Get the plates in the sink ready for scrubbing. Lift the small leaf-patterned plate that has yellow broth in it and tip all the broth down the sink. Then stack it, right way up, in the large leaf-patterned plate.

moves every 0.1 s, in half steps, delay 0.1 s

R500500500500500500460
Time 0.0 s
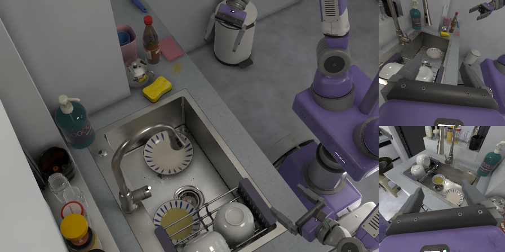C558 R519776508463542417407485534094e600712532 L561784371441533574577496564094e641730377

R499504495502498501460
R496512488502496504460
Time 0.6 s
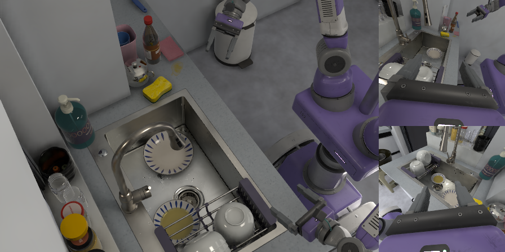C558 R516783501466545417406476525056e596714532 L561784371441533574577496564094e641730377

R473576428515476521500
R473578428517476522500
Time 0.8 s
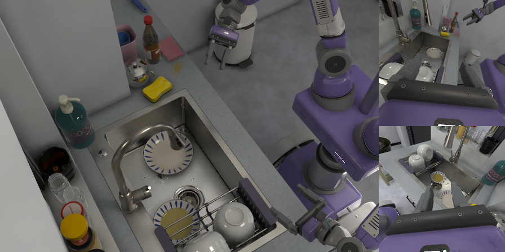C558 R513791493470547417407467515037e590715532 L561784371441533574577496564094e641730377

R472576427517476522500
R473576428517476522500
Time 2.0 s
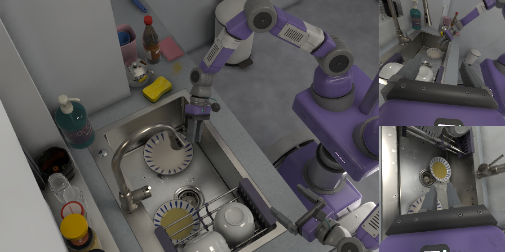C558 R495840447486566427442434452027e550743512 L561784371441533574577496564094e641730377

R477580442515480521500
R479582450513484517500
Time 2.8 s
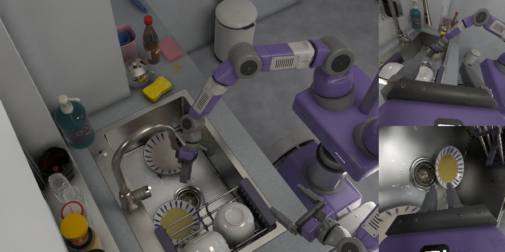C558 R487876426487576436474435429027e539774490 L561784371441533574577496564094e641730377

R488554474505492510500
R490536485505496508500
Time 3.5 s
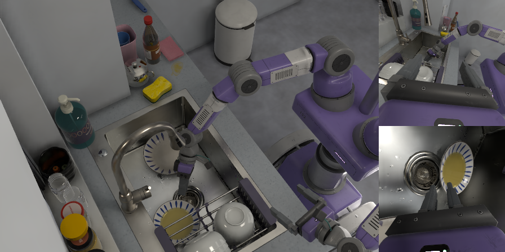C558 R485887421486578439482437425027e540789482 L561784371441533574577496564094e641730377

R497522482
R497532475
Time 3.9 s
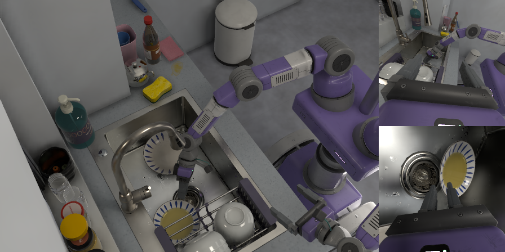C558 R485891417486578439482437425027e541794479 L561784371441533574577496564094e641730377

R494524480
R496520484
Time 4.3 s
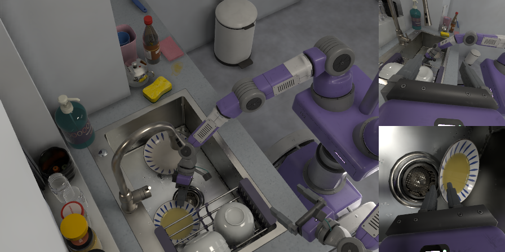C558 R484897413486578439482437424027e544805475 L561784371441533574577496564094e641730377

R499502497
hold
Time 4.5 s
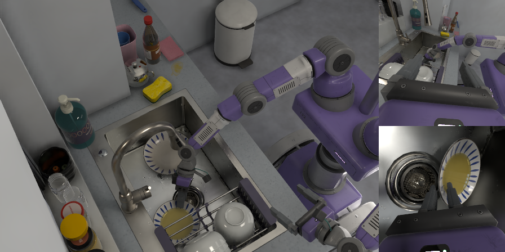C558 R483898412486578439482437425027e545807475 L561784371441533574577496564094e641730377

R500502500500500500473
hold
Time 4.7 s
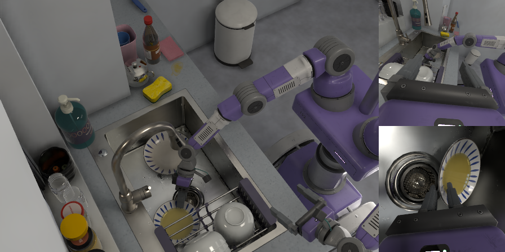C558 R483898412486578439482437425027e545807475 L561784371441533574577496564094e641730377

hold
hold
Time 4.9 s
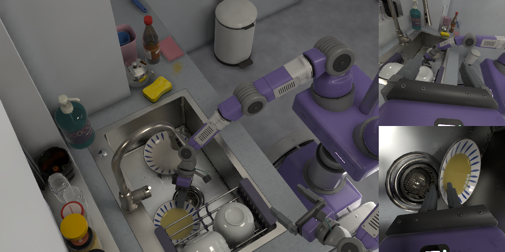C558 R484898412486578439482437425027e546807475 L561784371441533574577496564094e641730377

hold
hold
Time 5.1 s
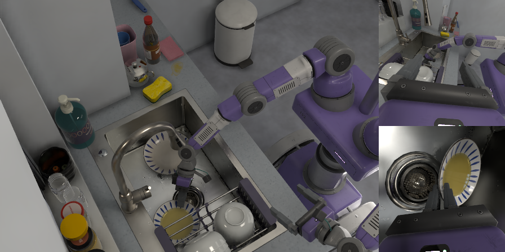C558 R484898412486578439482437425009e546807475 L561784371441533574577496564094e641730377

hold
hold
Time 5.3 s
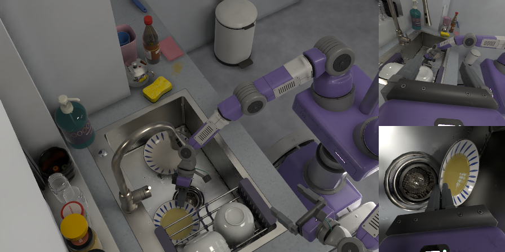C558 R483897412485577438483436425008e545807475 L561784371441533574577496564094e641730377

R501504503
R501502503
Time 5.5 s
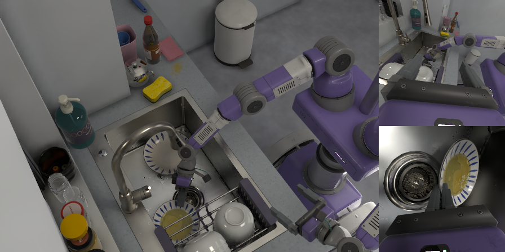C558 R483897412485576437483435426008e545807475 L561784371441533574577496564094e641730377

R501500503500502500500
R501496503497502501500
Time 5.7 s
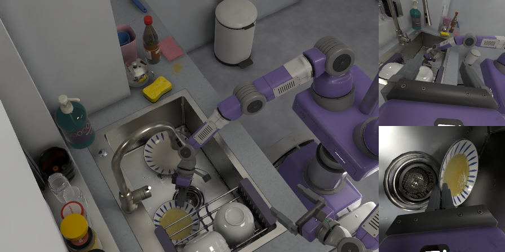C558 R483897411485576437483435426007e545807475 L561784371441533574577496564094e641730377

R502492504495502501500
R501486505493500500500
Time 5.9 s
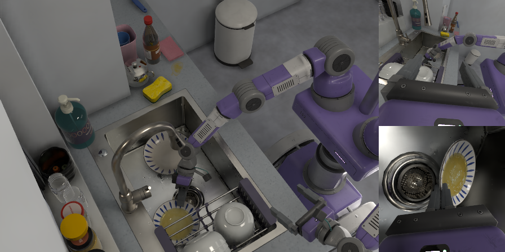C558 R483896411485574434483432428006e544806477 L561784371441533574577496564094e641730377

R502484508492500502500
R501476505491500504500
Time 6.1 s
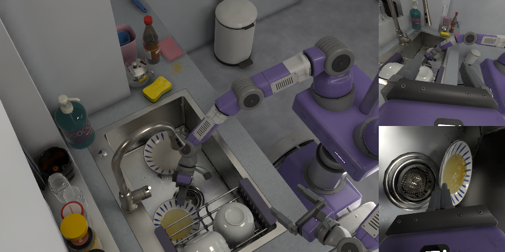C558 R483895412484572432483430430005e543805479 L561784371441533574577496564094e641730377

R500468500486500503500
R500468504487500502500
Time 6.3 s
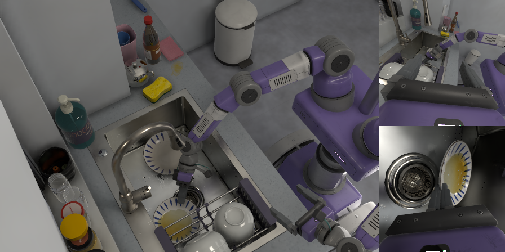C558 R484892412483569430484428432005e542802481 L561784371441533574577496564094e641730377

R501470505487500502500
R500476504
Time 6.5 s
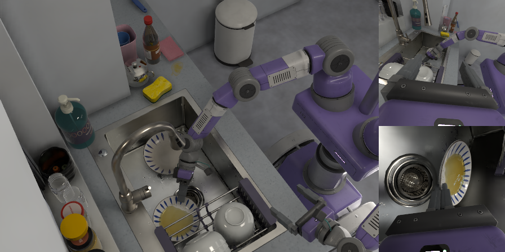C558 R484889413483567427485425435005e540800484 L561784371441533574577496564094e641730377

R501486503495500501500e497490510
R500492500495500501500e499496502
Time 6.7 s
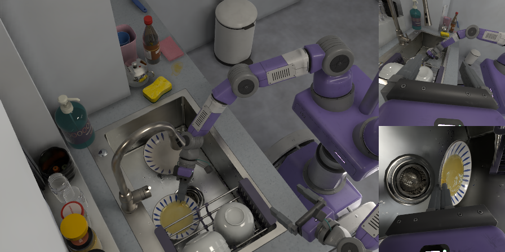C558 R484887414482565426485424437005e540798487 L561784371441533574577496564094e641730377

Re499502502
hold
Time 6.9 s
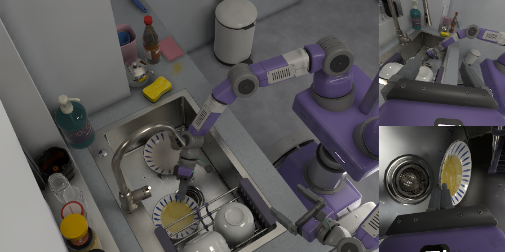C558 R484887414482564425485423438005e539797487 L561784371441533574577496564094e641730377

R500498500
hold
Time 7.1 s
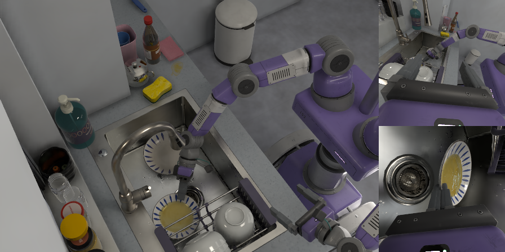C558 R484887413482564425485423438005e539797487 L561784371441533574577496564094e641730377

hold
hold
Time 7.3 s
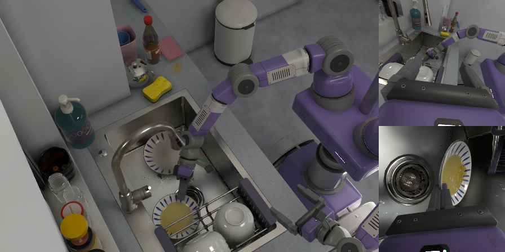C558 R484887414482564425485423438005e539797487 L561784371441533574577496564094e641730377

hold
hold
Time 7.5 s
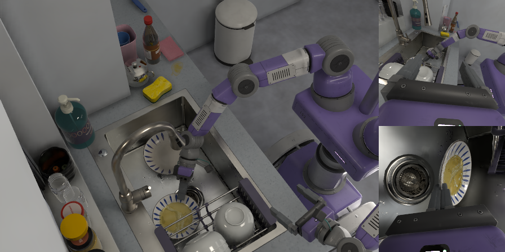C558 R484887414482564425485423438005e539797487 L561784371441533574577496564094e641730377

hold
hold
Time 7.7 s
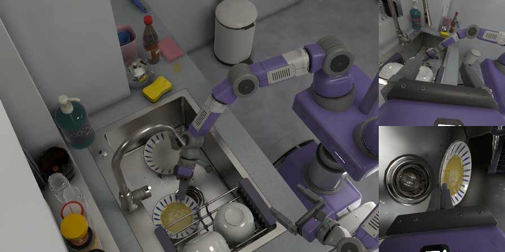C558 R484887414482564425485423438005e539797487 L561784371441533574577496564094e641730377

hold
hold
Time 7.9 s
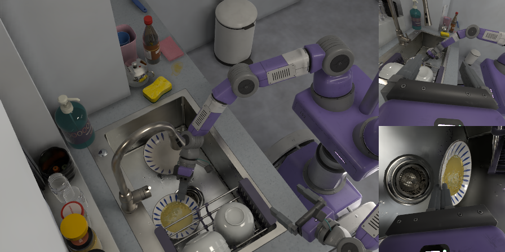C558 R484887414482564425485423438005e539797487 L561784371441533574577496564094e641730377

hold
hold
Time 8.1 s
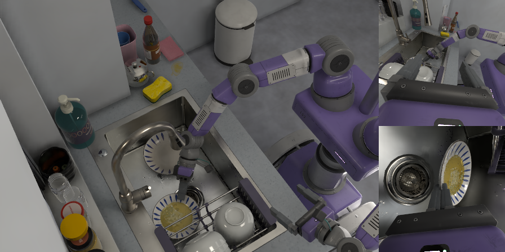C558 R484887414482564425485423438005e539797487 L561784371441533574577496564094e641730377

R498498503
R497496510
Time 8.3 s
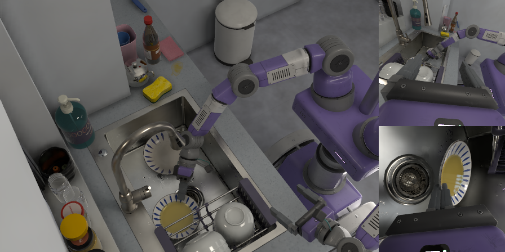C558 R484887414482564425485423438005e539797487 L561784371441533574577496564094e641730377

R491496518497498501500
R489494526
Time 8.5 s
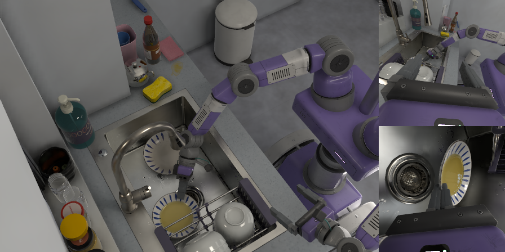C558 R483887415482564425485423438005e539797487 L561784371441533574577496564094e641730377

R483496536
R479494546
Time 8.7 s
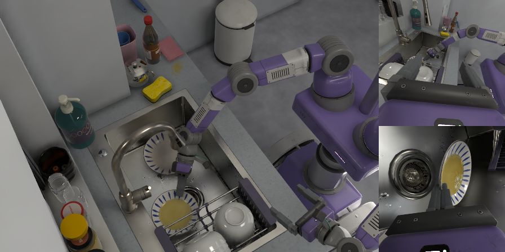C558 R482887418483564425486423438005e539797489 L561784371441533574577496564094e641730377

R477494554499498502500
R476492555
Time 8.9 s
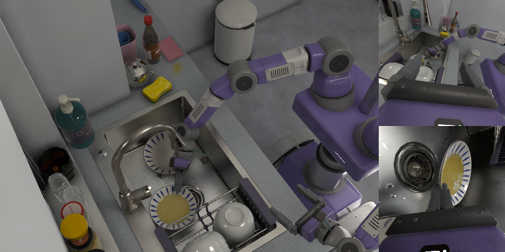C558 R480886423483564425486423438005e539797491 L561784371441533574577496564094e641730377

R477492554499498502500
R478492552499496502500
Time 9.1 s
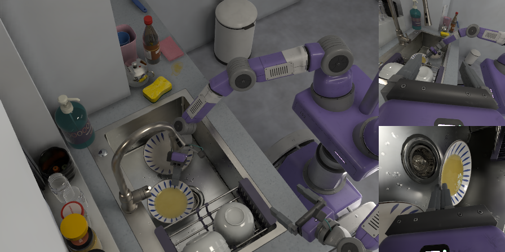C558 R477885429484564425487423437005e538797494 L561784371441533574577496564094e641730377

R479492546501494503500
R483492539503492507500
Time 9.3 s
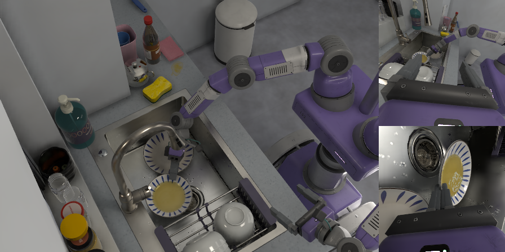C558 R475885435485564425489423437005e538798496 L561784371441533574577496564094e641730377

R490490529505490510500
R493488524506488513500
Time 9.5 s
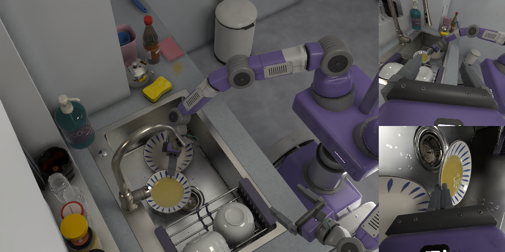C558 R473884439485566426493425434005e538798497 L561784371441533574577496564094e641730377

R499490518506486513500
R501490514508486514500
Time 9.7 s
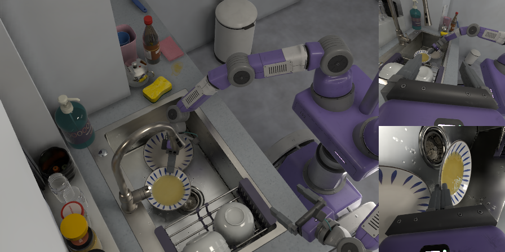C558 R473883441486567428500427432005e538797498 L561784371441533574577496564094e641730377

R503488511510490511500
R505486510512492507500
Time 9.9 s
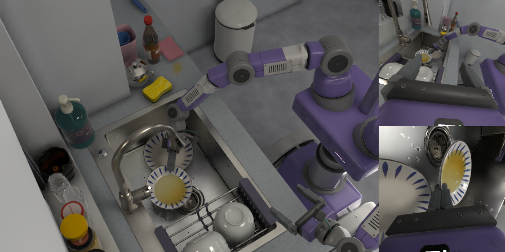C558 R473882442486570430507430429005e537795499 L561784371441533574577496564094e641730377

R511486509512494503500
R511486509512498500500
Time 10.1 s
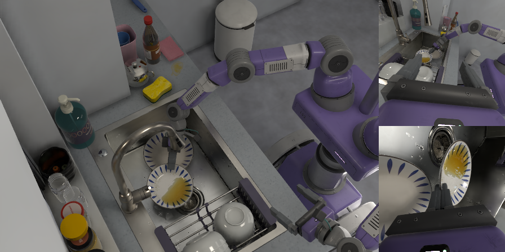C558 R474881443486573433510434426005e537791498 L561784371441533574577496564094e641730377

R511484509513500498500
R514486511514500497500
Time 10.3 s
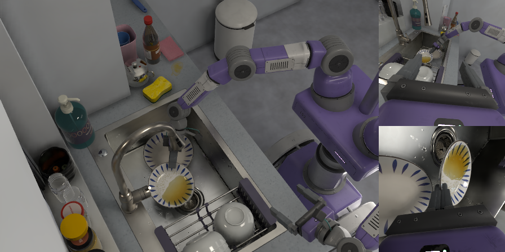C558 R475880444487577437510438422005e537787497 L561784371441533574577496564094e641730377

R514484511515500495500
R514484511516502496500
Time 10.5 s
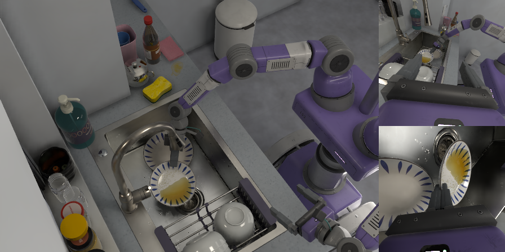C558 R477879446488581442509443418005e537782495 L561784371441533574577496564094e641730377

R513484510515502498500
R513486510514502497500
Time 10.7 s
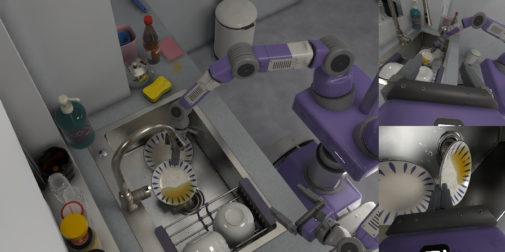C558 R478877447488585448508449414005e538778492 L561784371441533574577496564094e641730377

R514484511515500495500
R515484509515500495500
